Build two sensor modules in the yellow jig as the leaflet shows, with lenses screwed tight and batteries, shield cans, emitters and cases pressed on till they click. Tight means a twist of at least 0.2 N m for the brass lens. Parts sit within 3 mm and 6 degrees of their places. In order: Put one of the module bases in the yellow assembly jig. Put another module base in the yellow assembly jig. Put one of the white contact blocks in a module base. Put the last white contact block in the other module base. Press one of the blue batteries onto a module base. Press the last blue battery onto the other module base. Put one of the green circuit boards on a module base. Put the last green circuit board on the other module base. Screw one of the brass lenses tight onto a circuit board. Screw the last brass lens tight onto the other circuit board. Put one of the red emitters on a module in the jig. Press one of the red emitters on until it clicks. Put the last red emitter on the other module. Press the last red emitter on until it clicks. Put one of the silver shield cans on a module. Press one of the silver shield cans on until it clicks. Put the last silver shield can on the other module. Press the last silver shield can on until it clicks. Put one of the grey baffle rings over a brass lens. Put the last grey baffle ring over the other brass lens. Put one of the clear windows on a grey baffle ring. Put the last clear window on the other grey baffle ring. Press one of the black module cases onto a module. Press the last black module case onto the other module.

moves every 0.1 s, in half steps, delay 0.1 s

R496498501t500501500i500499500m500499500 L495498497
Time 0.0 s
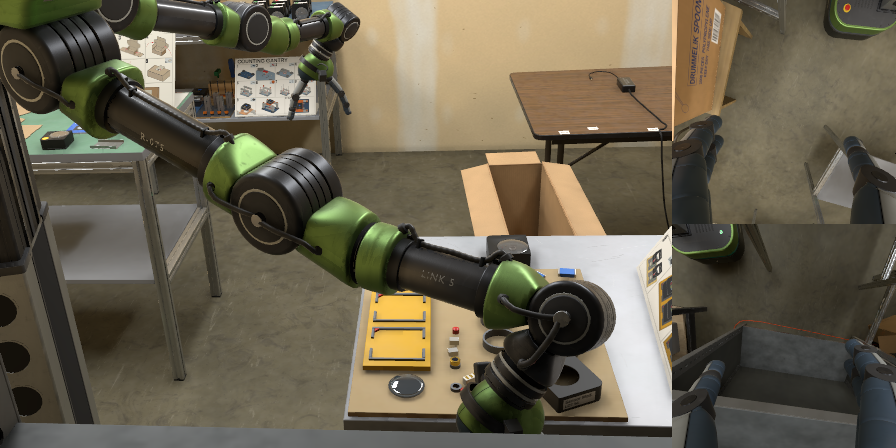C527 R534669412500600500599500516126t500425646i512574647m488574647e479598460 L479669749500600500401500484126t500575645i512426647m488426647e443597685

R497498500499500498500t500509500i500491500m500491500 L500500500503502497500
R500498497497498497500t500512500i500488500m500488500 L510504505506504495500
R510502494496494493500t500511500i500489500m500489500 L526520499509506489500
R522506489494488487500t500510499i500490499m500490499 L544538484512508487500
R526510494495484485500t500511500i500489500m500489500 L559554458512506487500
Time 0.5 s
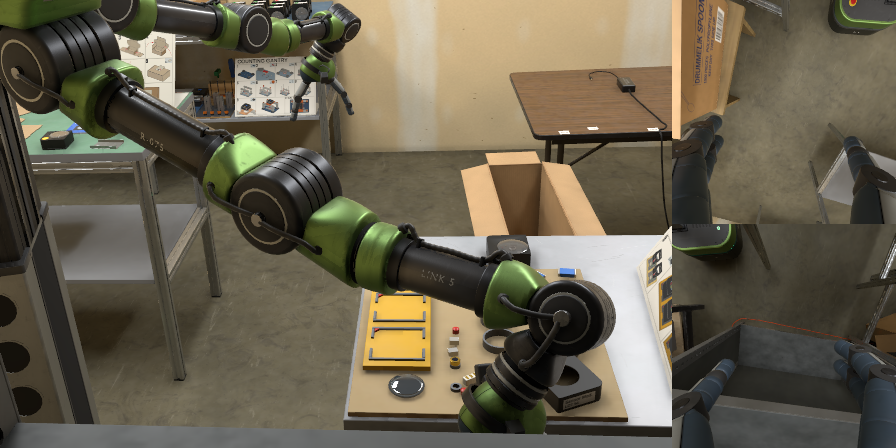C527 R536669411502600499598499518106t500437646i512561647m488561647e479598460 L482671749503600503401503486126t500575645i512426647m488426647e443598685

R524514506497480487500t500511500i500489500m500489500 L566562433510504487500
R516514515501480492500t500504500i500499500m500499500 L560550425511504485500
R508514522502482493500t500512500i500491500m500491500 L544528428513508481500
R504510520502484496500t500503500i500497500m500497500 L529508438519512479500
R501508520503484497500t500504500i500496500m500496500 L520496443520514475500
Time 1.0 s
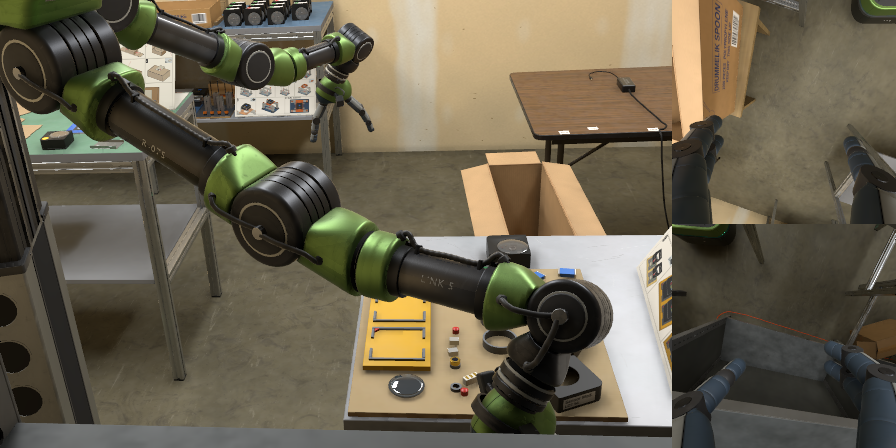C527 R541672413509600499595492530080t500452646i512549647m488549647e478603463 L494680738513599511401514491126t500575645i512426647m488426647e443615674

R501508520503484497500t500509499i500493500m500493500 L519490442524514472500
R504510526502480496500t500524496i500482498m500482498 L525486421524514469500
R507516533502476496500t500506500i500494500m500494500 L531486395522514468500
R507518539503472495500t500491501i500505500m500505500 L531486373520512468500
R505518540505470496500 L527486362517510467500
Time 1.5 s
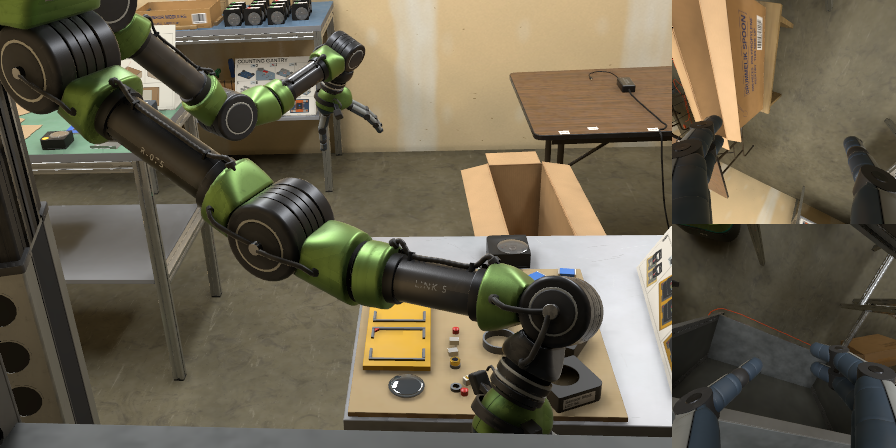C527 R542675418511599502590489542054t500466645i512537646m488537646e476610466 L500679723533591524406534504126t500575645i512426647m488426647e433636657

R501516541503468495500t500490500 L517488359512506468500
R498514541502468496500 L506492356508506469500
R495512544502468496500 L494496358504504473500
R495510544500470497500 L483500357499502474500
R492510543500470497500 L473504360496502477500
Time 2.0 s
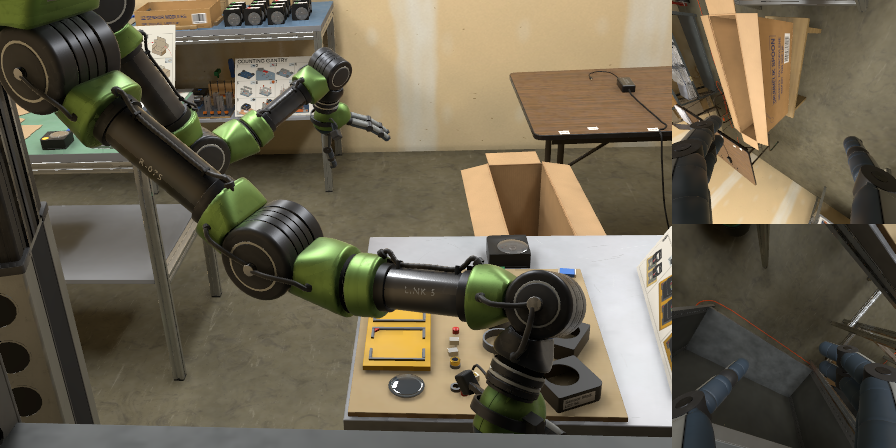C527 R543678426513599506579486560076t500453645i512546647m488546647e473620472 L503677695552580529415551511126t500575645i512426647m488426647e420651637

R489510543500468497500 L461506362495500478500
R487510543502468499500 L451510366492500481500
R484508543500468500500 L441512369489498483500
R481506542499470498500 L430516375486498486500
R481504542499470498500 L423518382482498489500
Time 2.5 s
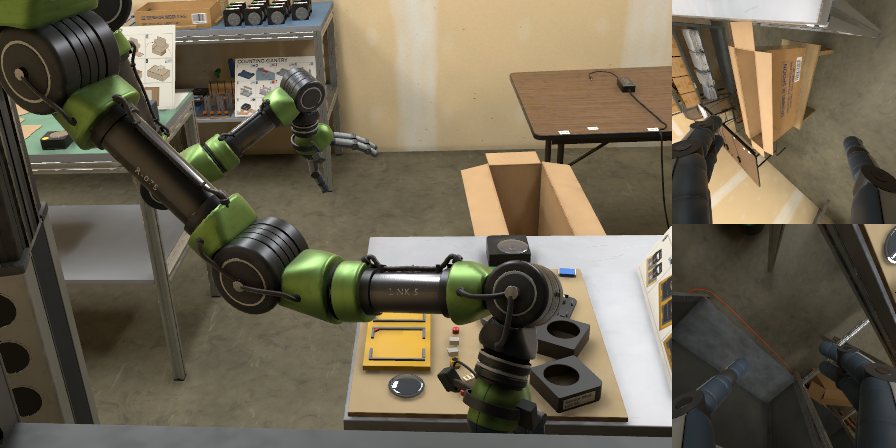C527 R541680434512599509564485575076t500453645i512546647m488546647e468629478 L495678668562574526423563508126t500575645i512426647m488426647e402658623

R478504542499468498500 L415520388481498493500
R475502542497468500500 L410526395482496497500
R473502542497468500500 L408542408480496504500
R471500543497470500500 L409562418481496511500
R470500542497470500500 L415582431480496520500
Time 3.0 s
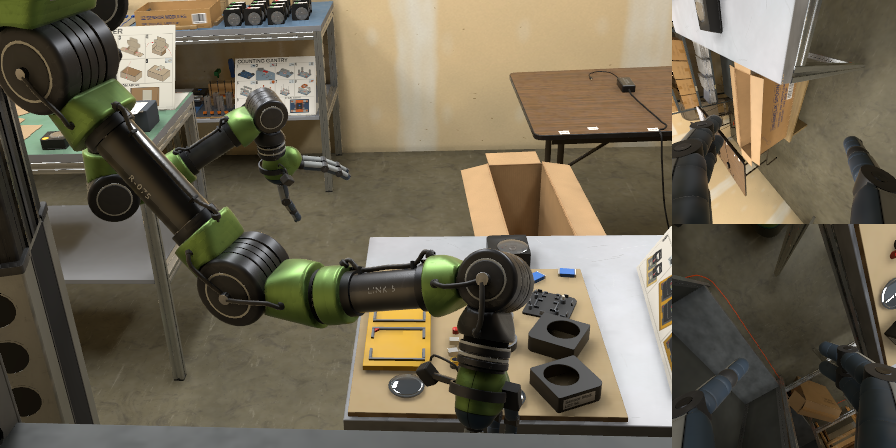C527 R536681443511599510545486588076t500453645i512546647m488546647e459638485 L477685645563575518424565497126t500575645i512426647m488426647e376658614

R467498541496470501500 L420598440481496524500
R464496538496468501500 L422606448482496528500
R462496538494468502500 L423610453483496530500
R460494537494470502500 L423612456486496533500
R459492535494470502500 L421616460487498534500
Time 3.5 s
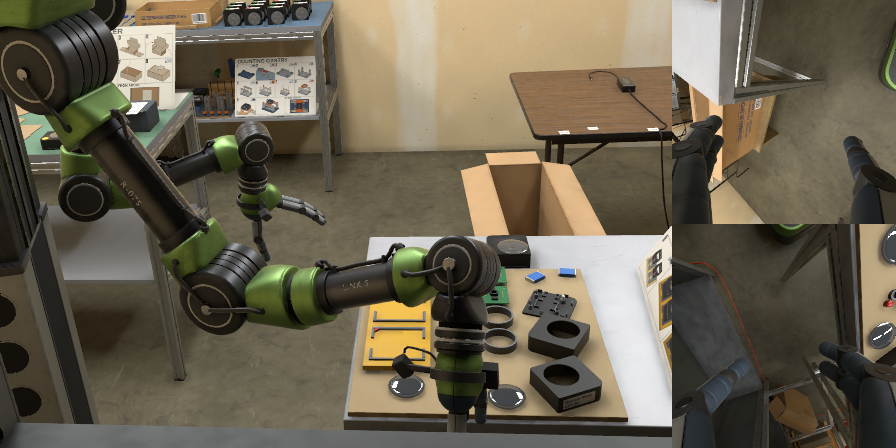C527 R531681449508599509527489596076t500453645i512546647m488546647e453644490 L463703635550586511415551489126t500575645i512426647m488426647e367657612

R459490535494472502500 L419620464490498532500
R458490534494472502500 L412614465491500526500
R456490532494472502500 L402574465493500516500
R457488529494474502500 L392524466
R455486528494474502500 L382478469
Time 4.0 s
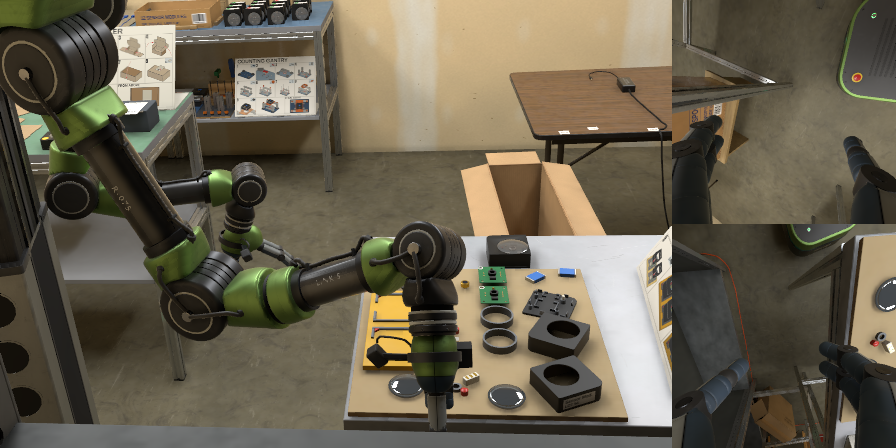C527 R522679456505600506506493600076t500453645i512546647m488546647e442650496 L444724627533594506407534485126t500575645i512426647m488426647e357654612

R452486527493474504500 L376450472
R451486526493474504500 L374434476
R453484525493476504500 L377424479499500498500
R456484522493478504500 L381416481
R459486519494482505500 L385410482
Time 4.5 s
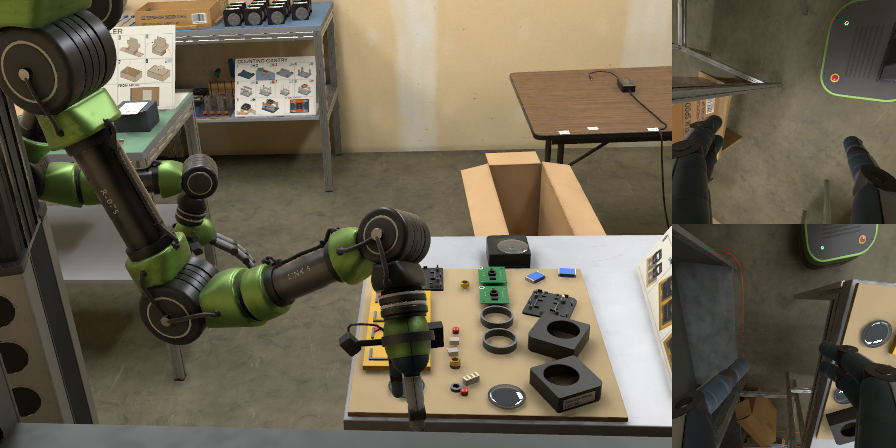C527 R513677461502600502490498599076t500453645i512546647m488546647e434654500 L420712622533594505407534485126t500575645i512426647m488426647e333641608

R468490514495486504500 L394406483
R479494510 L406410485
R488496505 L430430489
R494498502 L455454494
L477476498
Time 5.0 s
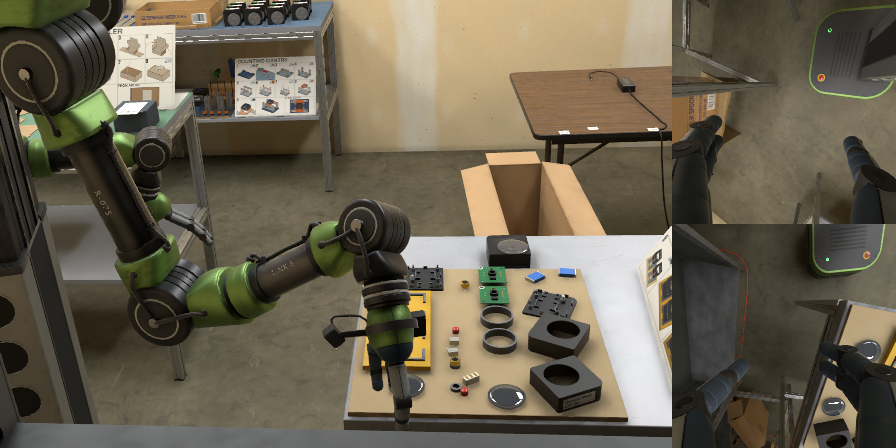C527 R509675463500600500484500599076t500453645i512546647m488546647e430655501 L403697619533594505407534485126t500575645i512426647m488426647e318627606

hold
hold
hold
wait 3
R497498503 L497500500
hold
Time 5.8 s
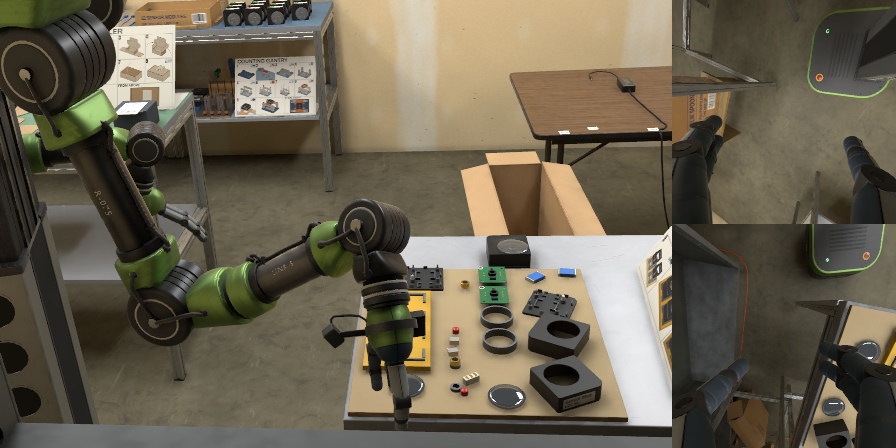C527 R509676463500600500484500599076t500453645i512546647m488546647e430655501 L402695619533594505407534485126t500575645i512426647m488426647e315624605

hold
R497498500 L498500501
hold
hold
hold
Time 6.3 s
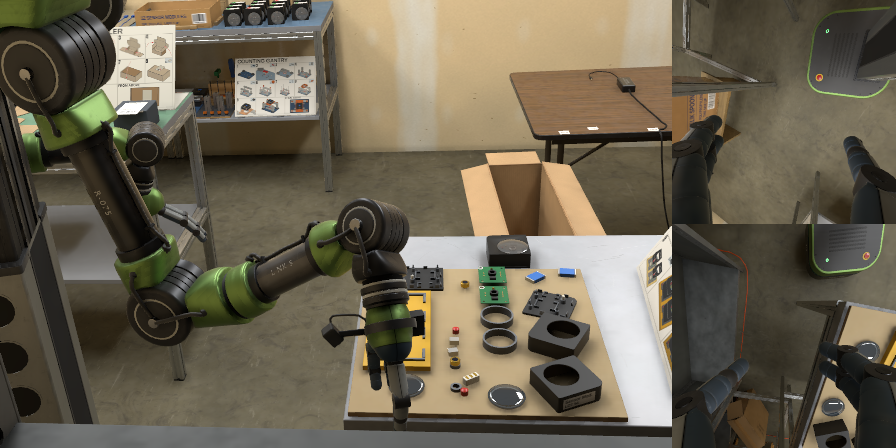C527 R508675463500600500484500599076t500453645i512546647m488546647e430655501 L401695619533594505407534485126t500575645i512426647m488426647e315624605

hold
B501504499
B504510498
B506517496
B509523494
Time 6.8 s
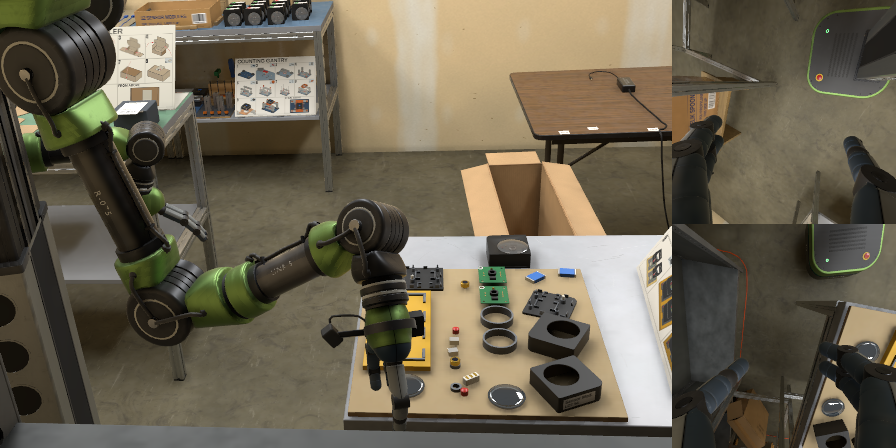C527 R508676464500600500484500599076t500453645i512546647m488546647e430655503 L402695620533594505407534485126t500575645i512426647m488426647e316624607

B511529492
B514535491
B516541489
B518547488
B519551487
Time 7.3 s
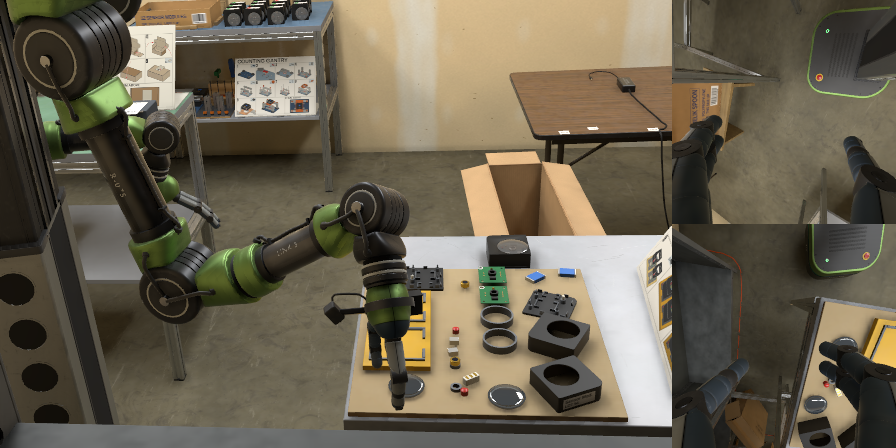C527 R509675479500600500487500599076t500453645i512546647m488546647e433655523 L408695639534594504407534488126t500575645i512426647m488426647e322624631

B521555486
B523559484
B524563484
B525566483
B526568483
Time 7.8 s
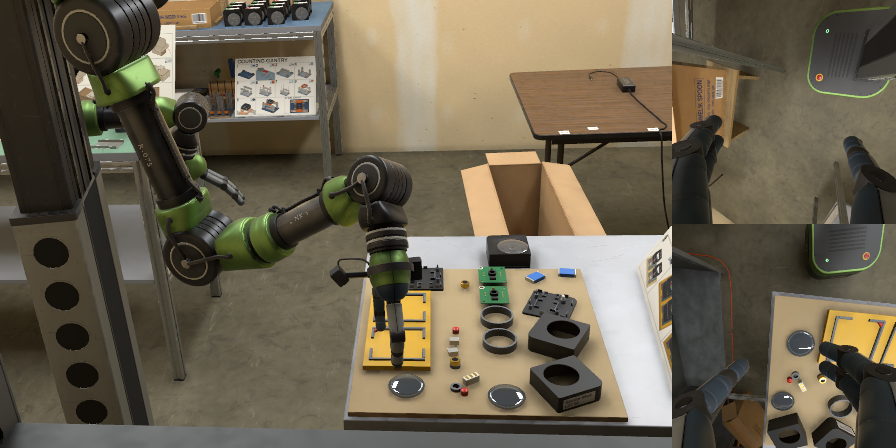C527 R511675501500600500492500600076t500453645i512546647m488546647e436655546 L418695666534594502406534493126t500575645i512426647m488426647e331624659

B527569482
B527569482
B528570482
B527569482
B527568482
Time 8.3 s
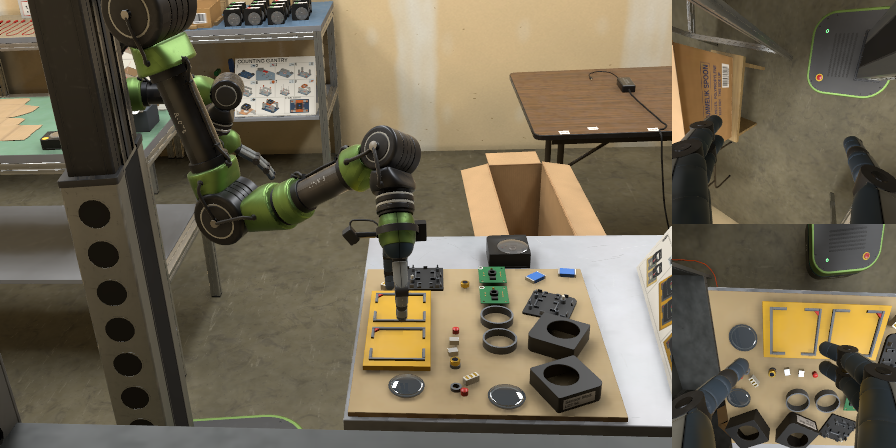C527 R517675534500600500499500600076t500453645i512546647m488546647e446655587 L436695705534594500406534500126t500575645i512426647m488426647e350624708

B526566482
B525565483
B523562484
B522558485
B521553486
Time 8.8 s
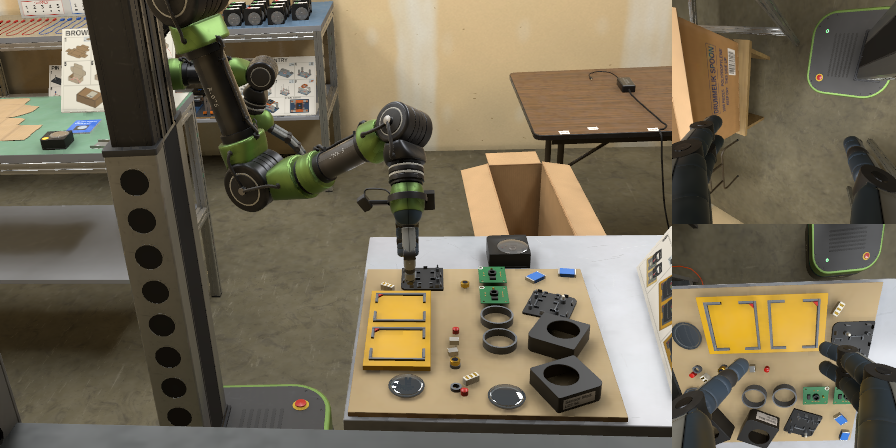C527 R523675561500600500506500600076t500453645i512546647m488546647e455655618 L453695736534594498406534506126t500575645i512426647m488426647e367624744

B519549488
B517544489
B515539490
B513533491
B510527493
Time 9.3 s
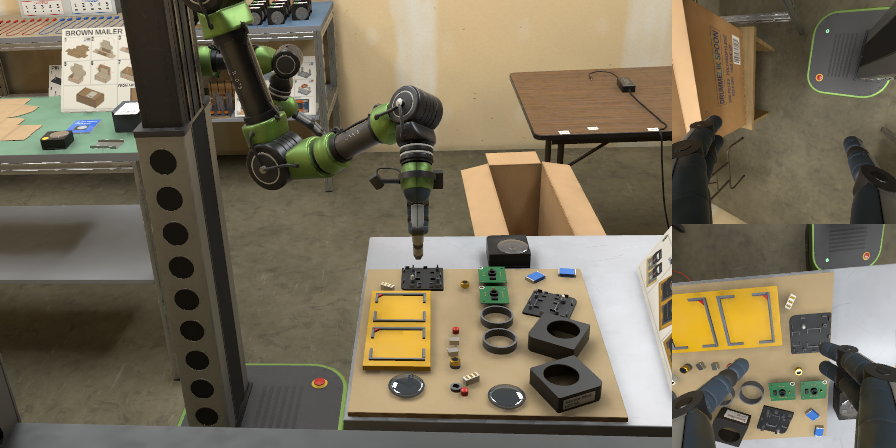C527 R528675578500600500510500600076t500453645i512546647m488546647e462655635 L465695756533594496406534509126t500575645i512426647m488426647e378624764

B507520495
B505514497
hold
hold
hold
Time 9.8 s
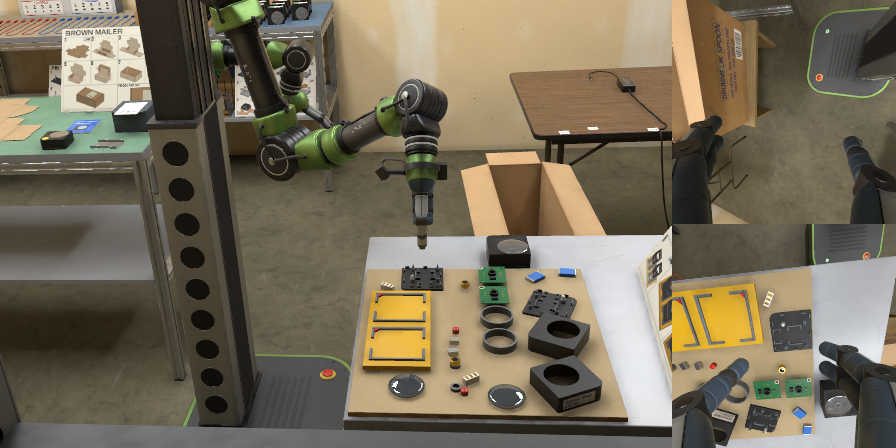C527 R531675586500600500511500599076t500453645i512546647m488546647e465655643 L470695765533594496406534511126t500575645i512426647m488426647e383624774

R497500497
hold
hold
R501500504
R501510504
